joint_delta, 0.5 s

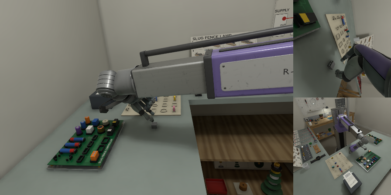R joints -1 83 158 -46 -102 61, 616 -128 53, -55 -16 -82, 27 -96 1, 15, tips 15 24 122, 15 71 123, 6 37 87, -8 32 78, -18 32 70. Torso joints 649. Base. Camera 380 432 376, 37 -85 -38, -93 -36 -10

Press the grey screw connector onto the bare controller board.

R503498505503485504500t500500500i500500500m500500500r500500499l501500500 B500500500
